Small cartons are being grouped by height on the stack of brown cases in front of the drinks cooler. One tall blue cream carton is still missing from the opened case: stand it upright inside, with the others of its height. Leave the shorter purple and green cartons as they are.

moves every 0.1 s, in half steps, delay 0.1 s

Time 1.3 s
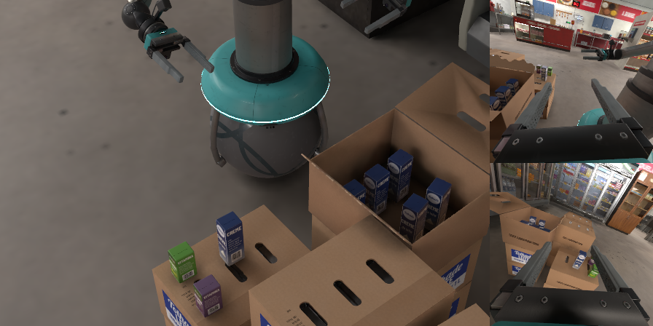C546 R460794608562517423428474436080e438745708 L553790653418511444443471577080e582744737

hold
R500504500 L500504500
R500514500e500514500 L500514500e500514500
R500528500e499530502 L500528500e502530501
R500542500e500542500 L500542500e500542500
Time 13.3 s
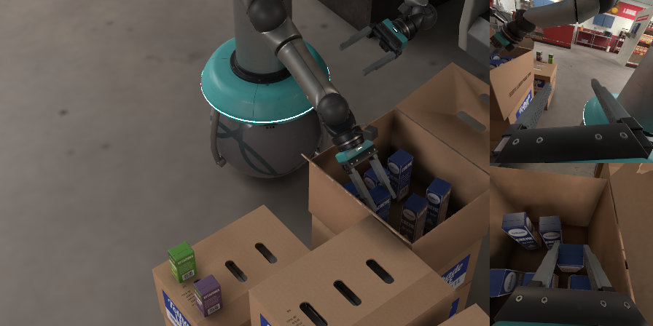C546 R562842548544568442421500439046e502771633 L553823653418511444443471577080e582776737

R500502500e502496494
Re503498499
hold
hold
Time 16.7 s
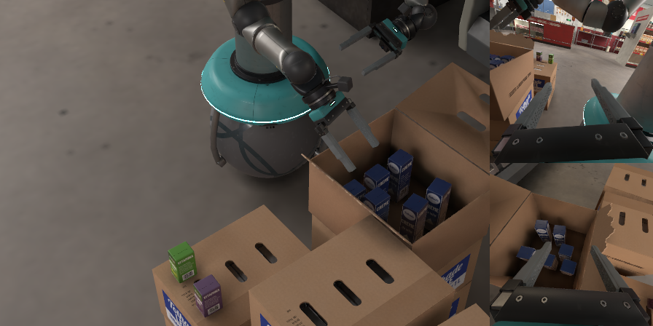C546 R550810555556569454437500422080e492782645 L553823653418511444443471577080e582776737

hold
hold
hold
R500500500
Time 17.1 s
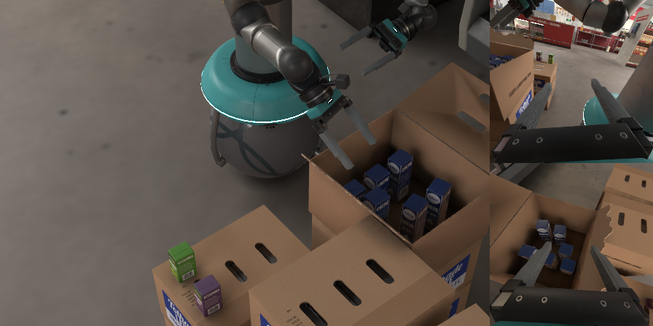C546 R549809555557569455437500422080e492783645 L553823653418511444443471577080e582776737

hold
hold
hold
hold
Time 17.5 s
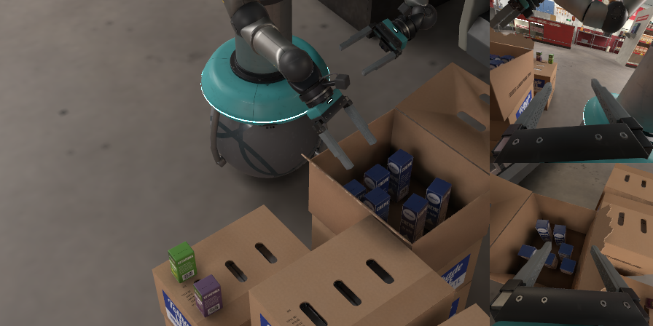C546 R549809555557569455437500422080e492783645 L553823653418511444443471577080e582776737

hold
hold
hold
hold
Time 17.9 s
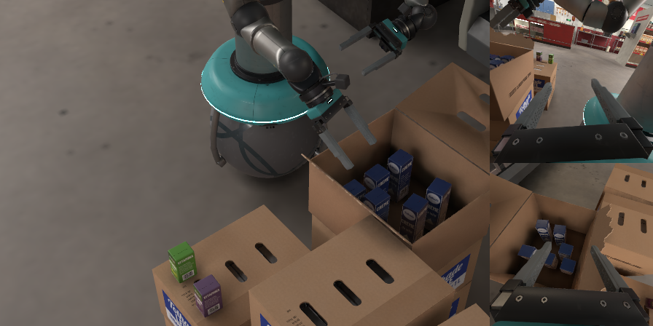C546 R549809555557569455437500422080e492783645 L553823653418511444443471577080e582776737

done
